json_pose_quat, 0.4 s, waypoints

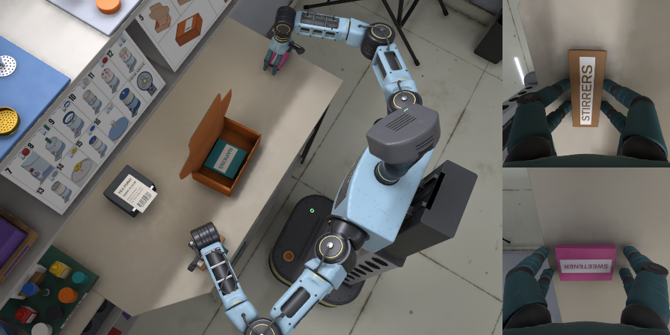R 530 -388 14, 0 0 -100, 5 100 0, 104, tips 18 -60 131, 19 60 131, -19 60 131, -19 -60 131. L 395 350 14, 0 0 -100, 100 -6 0, 40, tips 18 29 131, 19 -28 131, -19 -28 131, -19 28 131. Base. Camera 225 529 1491, 12 -31 -94, -88 -48 5
{"right": {"position": [0.530, -0.388, 0.014], "rotation": [0.002, -0.027, -1.000, -0.001], "gripper": 0.104, "thumb": [0.018, -0.060, 0.131], "index": [0.019, 0.060, 0.131], "middle": [-0.019, 0.060, 0.131], "ring": [-0.019, -0.060, 0.131]}, "left": {"position": [0.395, 0.350, 0.014], "rotation": [0.000, 0.728, 0.685, 0.000], "gripper": 0.040, "thumb": [0.018, 0.029, 0.131], "index": [0.019, -0.028, 0.131], "middle": [-0.019, -0.028, 0.131], "ring": [-0.019, 0.028, 0.131]}, "base": [0.000, 0.000, 0.000]}

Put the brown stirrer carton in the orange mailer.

{"right": {"position": [0.530, -0.387, 0.014], "middle": [-0.019, 0.061, 0.131], "ring": [-0.019, -0.061, 0.131]}, "left": {"position": [0.401, 0.321, 0.066], "rotation": [0.000, 0.725, 0.689, -0.001], "gripper": 0.025, "thumb": [0.018, 0.023, 0.130], "index": [0.019, -0.018, 0.129], "middle": [-0.019, -0.019, 0.129], "ring": [-0.019, 0.019, 0.129]}}
